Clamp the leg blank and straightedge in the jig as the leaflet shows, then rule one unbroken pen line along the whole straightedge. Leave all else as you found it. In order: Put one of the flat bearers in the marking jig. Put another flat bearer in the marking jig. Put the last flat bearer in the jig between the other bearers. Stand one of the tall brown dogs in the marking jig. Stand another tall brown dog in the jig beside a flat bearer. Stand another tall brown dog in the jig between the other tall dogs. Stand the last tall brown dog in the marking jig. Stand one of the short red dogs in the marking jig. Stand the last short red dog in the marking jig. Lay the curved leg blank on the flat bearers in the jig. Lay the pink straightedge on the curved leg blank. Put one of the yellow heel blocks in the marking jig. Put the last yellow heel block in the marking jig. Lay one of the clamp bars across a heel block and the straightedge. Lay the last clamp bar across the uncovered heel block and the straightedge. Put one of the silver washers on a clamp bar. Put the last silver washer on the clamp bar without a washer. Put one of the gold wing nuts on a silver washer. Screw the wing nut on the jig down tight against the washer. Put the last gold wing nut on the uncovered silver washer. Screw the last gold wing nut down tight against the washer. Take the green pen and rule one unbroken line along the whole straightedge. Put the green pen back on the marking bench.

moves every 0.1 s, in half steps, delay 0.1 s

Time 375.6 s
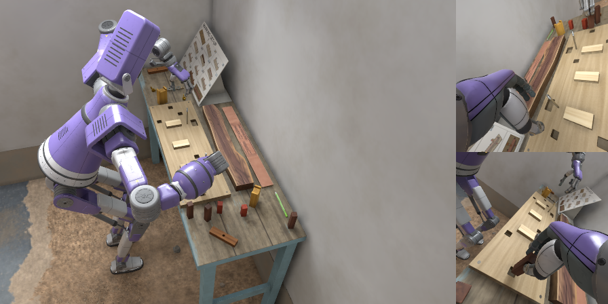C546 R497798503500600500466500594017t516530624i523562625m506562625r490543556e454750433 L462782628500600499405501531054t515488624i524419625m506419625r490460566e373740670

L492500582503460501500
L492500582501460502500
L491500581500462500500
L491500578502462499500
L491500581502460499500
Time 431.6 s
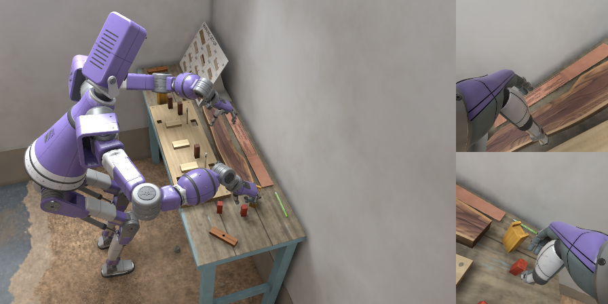C546 R540805483500600500598500521044t515517624i523576625m506576625r490540566e455750435 L516796582494600499406494465093t515507624i524399625m506399625r490460566e442771621

L515576482
L506558494
L502538499
L500518500
hold
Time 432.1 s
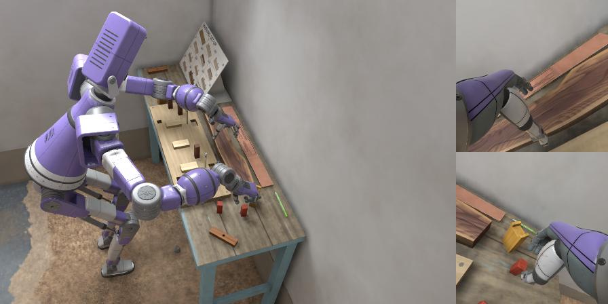C546 R540805483500600500598500521044t515517624i523576625m506576625r490540566e455750435 L518809579495600498406494466093t515507624i524399625m506399625r490460566e440777618

hold
R503514501t500504500i500496500m500497500 L500500500
R504530502499498498500t500505500i500495500m500495500
R504544502497496499500t500502500i500499500m500499500
R502546503t500509499i500496499m500496499r500500498
R501540502500498500500t499500500i500499500m500499500r499500500
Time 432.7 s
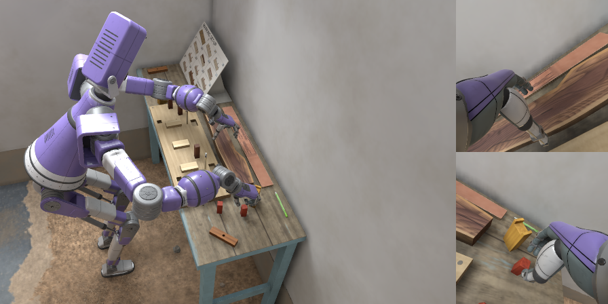C546 R541811483500600499597500523037t515521624i524572625m506573625r490540566e456752436 L518809579495600498406495466093t515507624i524399625m506399625r490460566e440777618

R500532500t500507499i500495499m500496499r500500499
R499518498t500498501i500501501m500500501r500500501
Rm500501501
hold
hold
